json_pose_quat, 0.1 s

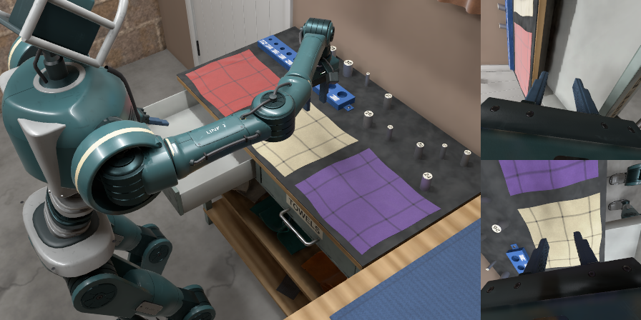R 606 -91 976, 0 0 -100, -100 -1 0, 44. L 286 223 818, 83 0 -56, -56 0 -83, 44. Base. Camera -112 -950 1884, 35 62 -71, 84 -54 -6
{"right": {"position": [0.606, -0.091, 0.976], "rotation": [0.001, -0.712, 0.703, 0.002], "gripper": 0.044}, "left": {"position": [0.286, 0.223, 0.818], "rotation": [0.334, -0.624, 0.624, -0.331], "gripper": 0.044}, "base": [0.000, 0.000, 0.000]}

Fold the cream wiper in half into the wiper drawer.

{"right": {"position": [0.606, -0.091, 0.965], "rotation": [0.001, -0.711, 0.703, 0.002]}, "left": {"position": [0.323, 0.215, 0.821], "rotation": [0.319, -0.632, 0.632, -0.316]}}
